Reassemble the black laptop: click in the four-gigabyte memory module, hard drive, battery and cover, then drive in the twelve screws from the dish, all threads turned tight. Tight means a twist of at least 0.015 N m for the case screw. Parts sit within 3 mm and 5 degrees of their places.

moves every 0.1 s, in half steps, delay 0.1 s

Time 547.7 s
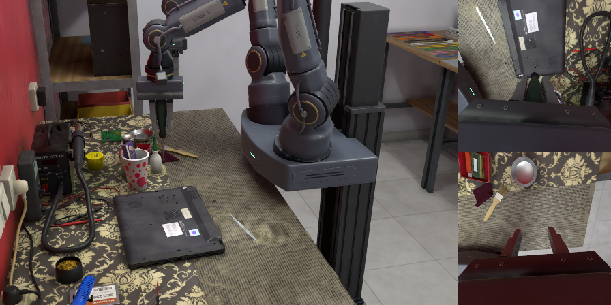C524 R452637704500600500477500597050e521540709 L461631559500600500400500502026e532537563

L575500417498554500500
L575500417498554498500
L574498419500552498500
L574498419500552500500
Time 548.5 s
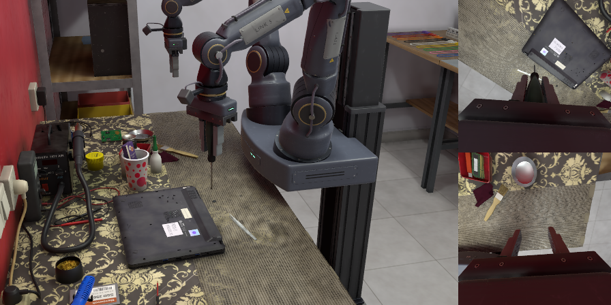C524 R452636704500600500477500597050e521540709 L493632522500600500432500573026e557538551

L575498417498554500500
L572498421500554500500
L564498431500546498500
L548498447498536498500
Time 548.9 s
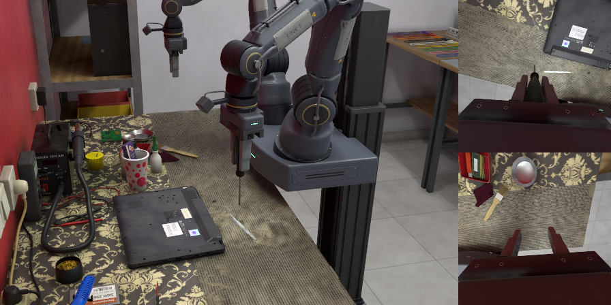C524 R452636704500600500477500597050e520540709 L506631507499600501461499592026e561538550

L529498469498522500500
L511500490
hold
hold
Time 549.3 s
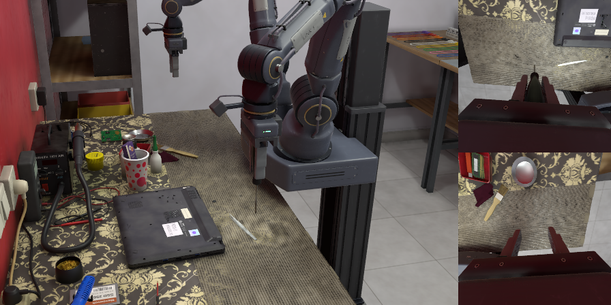C524 R452636704500600500477500597050e521540709 L513631499500600500477500597026e561538550

L500498502
hold
hold
L500498502
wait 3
R494508466500490500519
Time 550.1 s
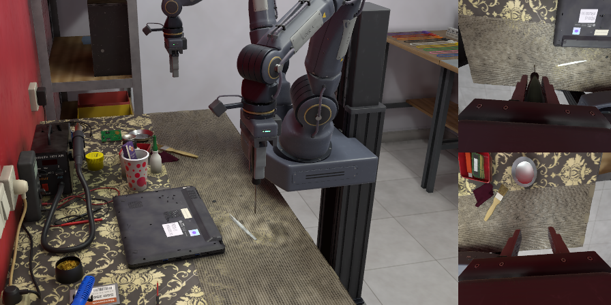C524 R452636704500600500477500597050e521540709 L513631499500600500477500597026e561538550

R487518431502478498500e465522536
R483524410502470498500e445532546
R485524407502466498500
R486522405502464498500
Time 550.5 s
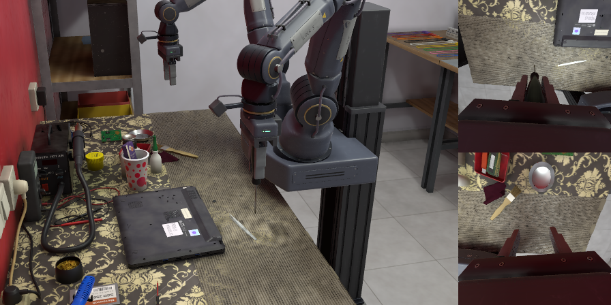C524 R449641687502600501458500591069e510546717 L513631499500600500477500597026e561538550

R486520405501464496500
R489518407501464496500
R491516406502464498500
R493510410500464498500e421538479
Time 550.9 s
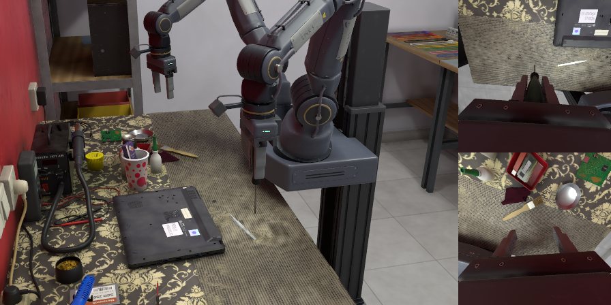C524 R446645666504600504435500576069e491554717 L513631499500600500477500597026e561538550

R495508408502464498500e422540470
R496506405502464498500e424536456
R498502405502464500500e430532447
R499496407502464500500
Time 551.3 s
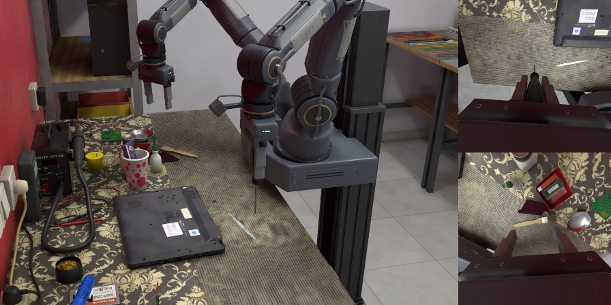C524 R444647646504600507417500556069e475562708 L513631499500600500477500597026e561538550

R500494405502464498500
R503492406502464500500
R505492406502464500500
R505492406504464499500e462528417
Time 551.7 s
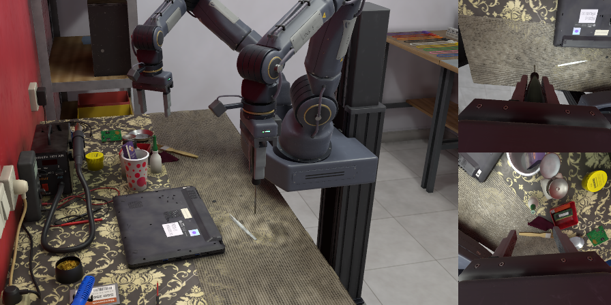C524 R444645625503599510405500531069e464567692 L513631499500600500477500597026e561538550

R503492406504464499500e465532413
R501496407502464500500e473530411
R496502405502464500500e481532408
R489514409502464502500e486538405
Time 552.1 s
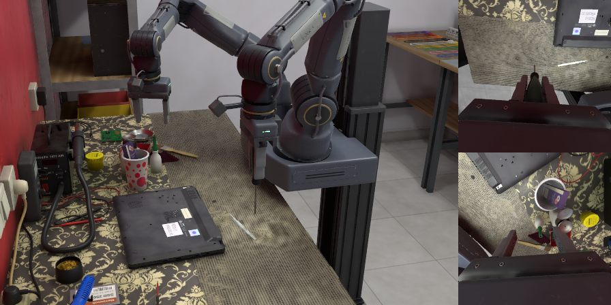C524 R444645604501599513400500504069e458574672 L513631499500600500477500597026e561538550

R481526410502464502500e490544404
R470542420502466502500e492552412
R462558429502470502500
R456572440500474502500
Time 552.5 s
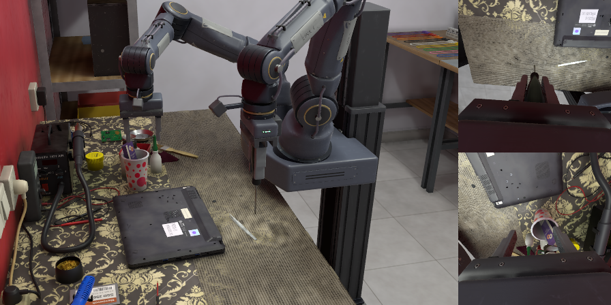C524 R438654586497599516402501479069e456585652 L513631499500600500477500597026e562538551

R451578451500476502500
R449582464500480502500
R449582472500484502500
R454574477500488502500
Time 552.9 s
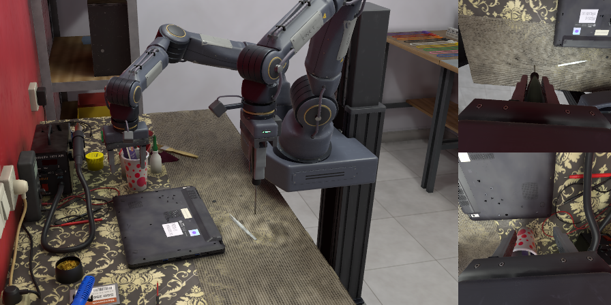C524 R427671576494598517407501464069e457599639 L513631499500600500477500597026e562538551

R463556484498490502500
R479530493
R494508501
hold
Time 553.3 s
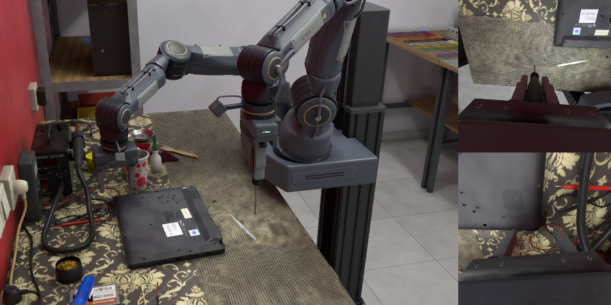C524 R422679574493598516408500460069e458605635 L513631499500600500477500597026e562538551

hold
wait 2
R499496504
hold
hold
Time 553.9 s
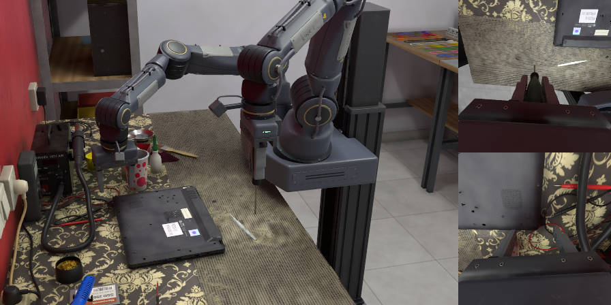C524 R422679574493598516408500460069e458605635 L513631499500600500477500597026e562538551

hold
R526500498497480496460e492500511
R550500494497458494460e488494524
R566500493495444493460e488484524
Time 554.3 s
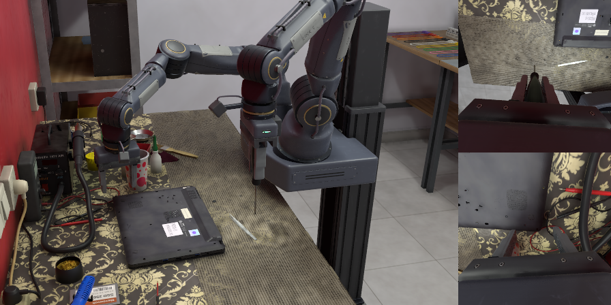C524 R427679573493599514415501447069e457604638 L513631499500600500477500597026e562538551

R572502492495438493500e491482522
R573502490494438491500e493490519
R575502490494438491460e492500515
R572502492494440491469
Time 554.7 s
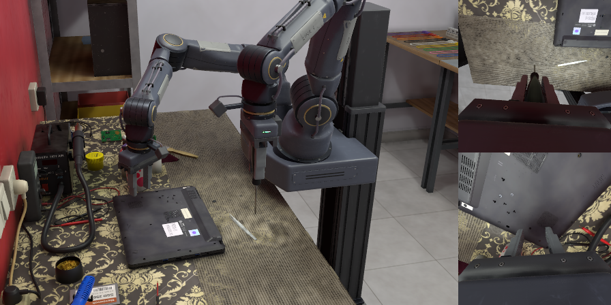C524 R442680571494600506448502415029e455602642 L513632499500600500477500597026e562538551

R578502491494436491500
R577504489494440491500
R582506491494444491500
R572510492497464494500
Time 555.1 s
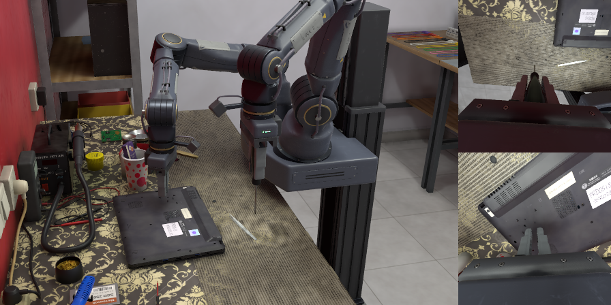C524 R459681568499600501491501400010e455602643 L513632499500600500477500597026e561538551

R558512494498482498500e504510487
R532508497500494498500
R511502502
hold
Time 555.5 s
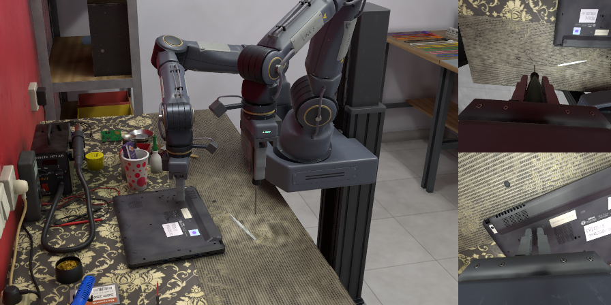C524 R467683567500600500499500400010e455603642 L513631499500600500477500597026e562538551

hold
R490498500498504500500
R479498497498508500500
R477498498500510500500
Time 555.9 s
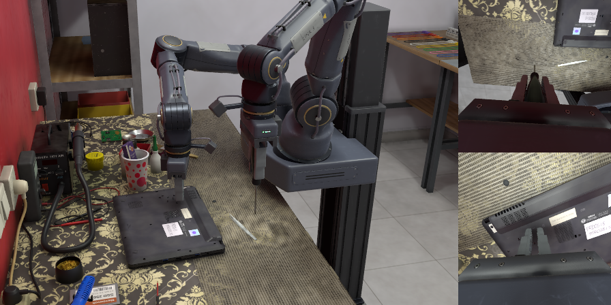C524 R465683567500600500496500400010e455603642 L513631499500600500477500597026e562538551

R480500499500508500500
R490504500500504502500
R496506501
R502508500
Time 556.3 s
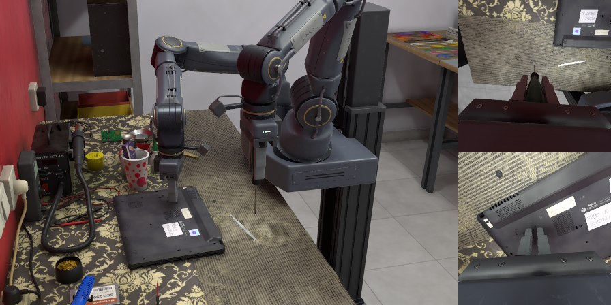C524 R462684566500600500493500400010e455604641 L513632499500600500477500597026e562538551

R502510502
R502508502
R501504504
R501502504
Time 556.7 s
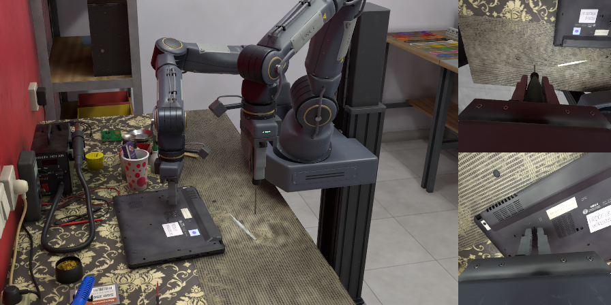C524 R462686566500600500493500400010e455605641 L513631499500600500477500597026e562538551

R500502502
hold
hold
R502498502
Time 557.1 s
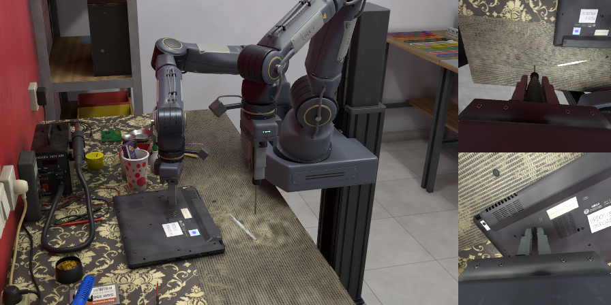C524 R462686566500600500493500400010e455605641 L513631499500600500477500597026e562538551

R502496502
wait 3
R500498502500500500490
hold
hold
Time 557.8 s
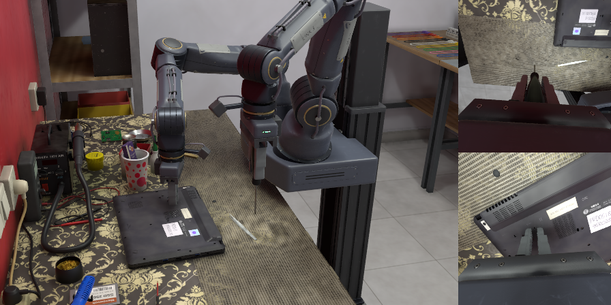C524 R462686566500600500493500400010e455604641 L513631499500600500477500597026e562538551

hold
hold
hold
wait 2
R500484502500500500509
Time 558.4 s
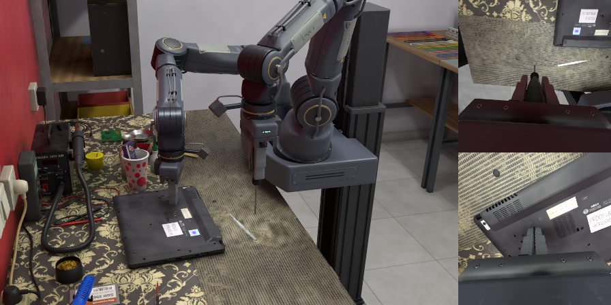C524 R462686566500600500493500400003e455605641 L513631499500600500477500597026e562538551

R500472502
R502480502
R502492502
R502498502498500500509
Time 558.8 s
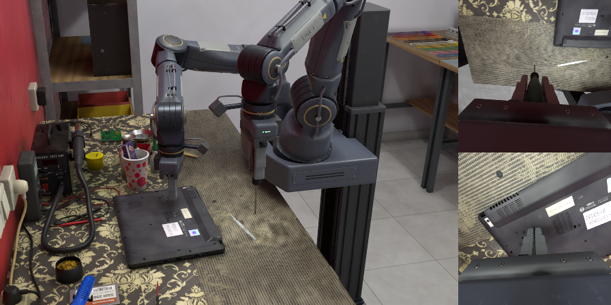C524 R462683566500600500493500400003e455602641 L513631499500600500477500597026e562538551

R500498502498500500509
R500498502500500500509
R500498502
R502500502500500500509
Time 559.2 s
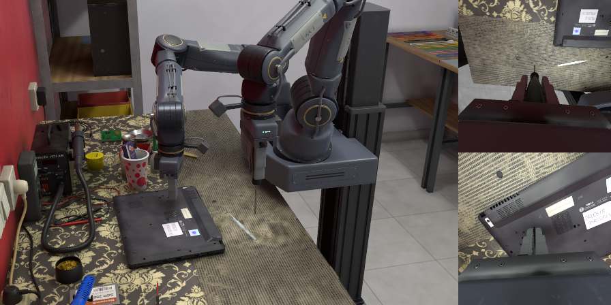C524 R462682566500600500493500400004e455602641 L513631499500600500477500597026e562538551

hold
hold
R499476480498496512500e511488482
R494456454496492527500e528470459
R494468438495488545500e544464438
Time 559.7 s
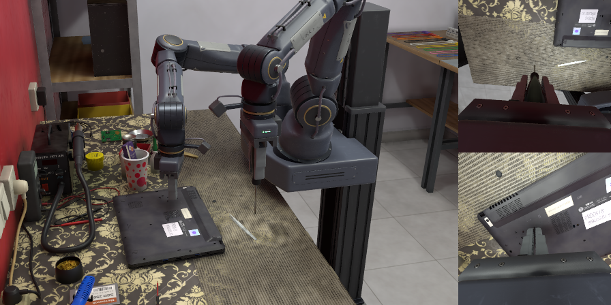C524 R461679563494600499495499400004e458599637 L513631499500600500477500597026e562538551

R491490433494484562500e557470426
R491500431491480568500e564482420
R492500428491480568500e570494420
R494498428491480568500e576506421
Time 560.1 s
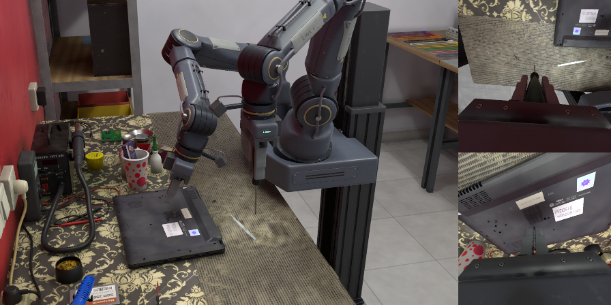C524 R459677550458590493506496400004e467595625 L513632499500600500477500597026e562538550

R494496428491480568500e581518424
R496498428491480566500e583534427
R497504436492482560500e579548436
R501520459496488539500e556550456
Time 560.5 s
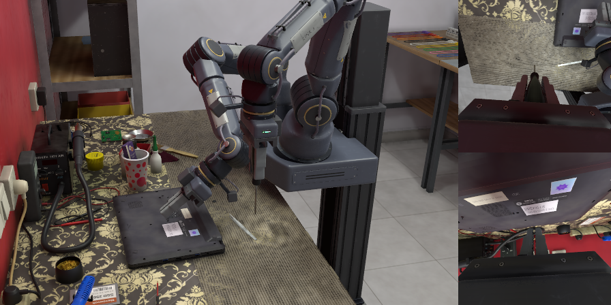C524 R458677532419554478525498403004e488602605 L513632499500600500477500597026e562538551

R502532486499494516500e525540480
R500530500e507528493
R501518504
R501508504
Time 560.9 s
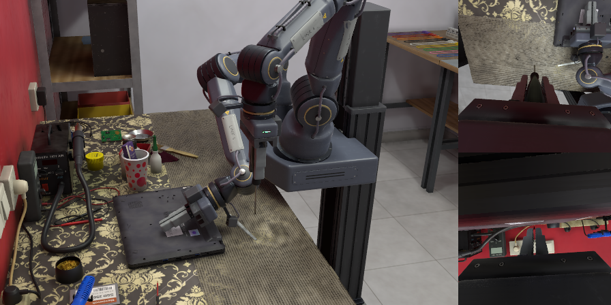C524 R458683528414544474529500404004e492608602 L513632499500600500477500597026e562538551

R500500502
hold
hold
R500498502500500500510
R500498502500500500505
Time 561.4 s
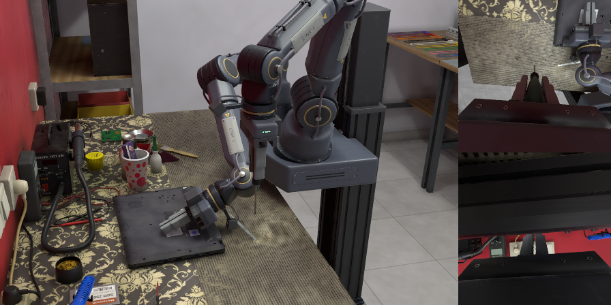C524 R458684528414544474529500404004e492608602 L513632499500600500477500597026e562538551

hold
hold
hold
hold
hold
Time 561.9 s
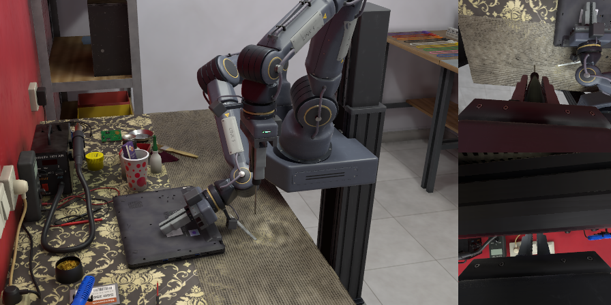C524 R458684528414544474529500404007e492608602 L513632499500600500477500597026e562538551

hold
R502482502
R503466504500500498500
R503454504504500487500
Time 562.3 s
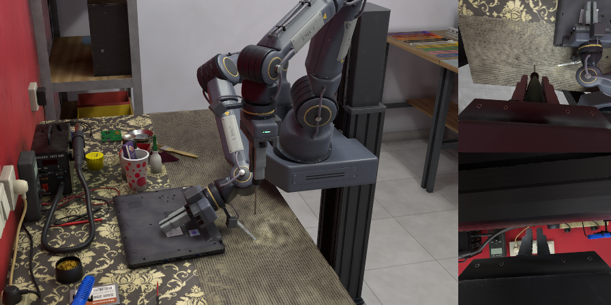C524 R458680528414544474529500404007e491605603 L513632499500600500477500597026e562538551

R505458505510500472500
R509476505515500453500e455470534
R513498506518500438500e447494535
R515506506519500430500e450512531
